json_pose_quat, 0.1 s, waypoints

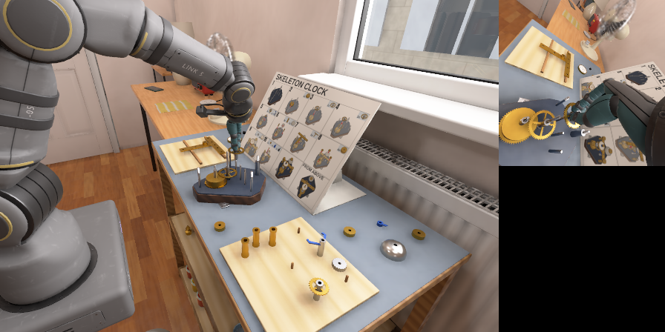R 495 142 125, 0 0 -100, 50 87 0, 3, tips 13 29 105, 20 42 106, 5 48 106. Base. Camera 220 -437 428, 42 76 -50, 88 -48 1
{"arm": {"position": [0.495, 0.142, 0.125], "rotation": [0.001, 0.260, 0.966, -0.002], "gripper": 0.003, "thumb": [0.013, 0.029, 0.105], "index": [0.020, 0.042, 0.106], "middle": [0.005, 0.048, 0.106]}, "base": [0.000, 0.000, 0.000]}

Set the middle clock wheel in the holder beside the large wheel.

{"arm": {"position": [0.495, 0.142, 0.120], "rotation": [0.000, 0.263, 0.965, -0.001], "gripper": 0.000, "thumb": [0.014, 0.034, 0.104], "index": [0.020, 0.043, 0.105], "middle": [0.005, 0.045, 0.105]}, "base": [0.001, 0.000, 0.001]}
